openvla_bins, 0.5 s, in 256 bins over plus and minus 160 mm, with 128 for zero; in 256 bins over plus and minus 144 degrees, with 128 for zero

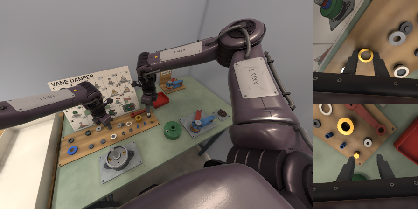R -41 18 628, -1 69 73, 32 -69 65, 45. L -300 134 640, 0 69 72, 86 37 -35, 30. Base. Camera 570, 0 -69 -73

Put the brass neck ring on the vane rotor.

128 128 128 128 128 128 105 137 107 87 128 127 127 0 128 128 128
